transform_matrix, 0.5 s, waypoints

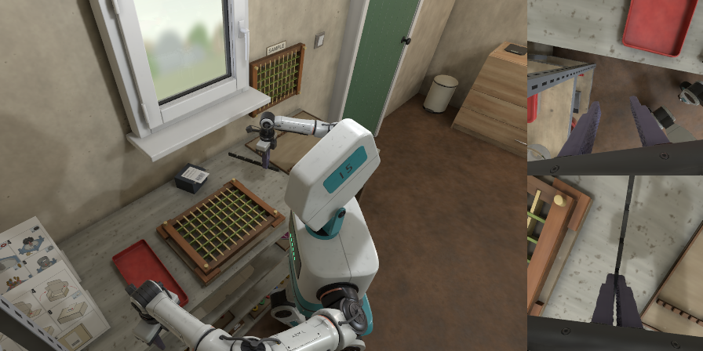R 182 -580 123, 0 0 -100, -50 -87 0, 5. L 540 187 148, 0 0 -100, -50 -86 0, 50. Base. Camera 304 547 1147, -7 -72 -69, -100 8 2
right matrix: 0.868 -0.496 0.000 0.182 -0.496 -0.868 0.003 -0.580 -0.002 -0.002 -1.000 0.123; gripper: 0.005
left matrix: 0.864 -0.503 0.005 0.540 -0.503 -0.864 -0.002 0.187 0.005 -0.001 -1.000 0.148; gripper: 0.050
base: 0.000 0.000 0.000

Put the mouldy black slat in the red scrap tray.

right matrix: 0.868 -0.496 0.004 0.180 -0.496 -0.868 0.004 -0.582 0.001 -0.006 -1.000 0.123; gripper: 0.000
left matrix: 0.864 -0.504 0.005 0.540 -0.504 -0.864 0.002 0.185 0.003 -0.004 -1.000 0.149
base: 0.000 0.000 0.003
